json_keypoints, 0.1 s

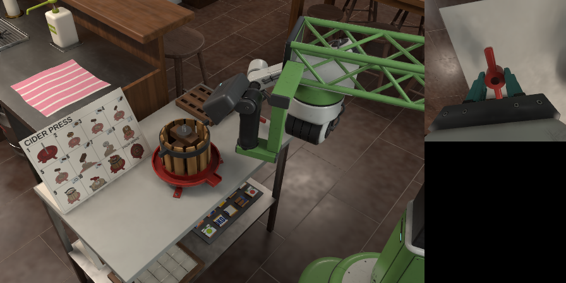R 590 -422 87, 0 0 -100, 31 95 0, 40. Base. Camera 270 849 1172, 27 -67 -69, -93 -37 0
{"arm": {"points": [589.5, -421.2, 207.4, 580.5, -450.0, 87.5, 598.9, -393.1, 87.3]}, "base": [0.0, 0.0, 0.000]}

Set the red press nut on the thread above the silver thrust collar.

{"arm": {"points": [611.3, -382.6, 254.7, 608.7, -392.5, 134.6, 613.9, -372.3, 134.7]}}
